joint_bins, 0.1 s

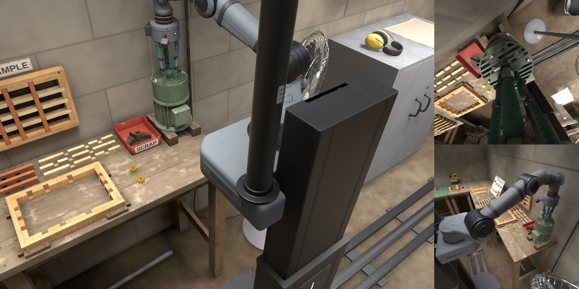R joints 44 -54 61 44 -26 88 -27, 669 -25 264, 0 0 -100, 20 -98 0, 31. Torso joints 903. Base. Camera -424 538 915, 63 -45 -64, -58 -81 1

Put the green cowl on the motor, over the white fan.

128 128 129 128 128 127 128 43 128 128 128 128
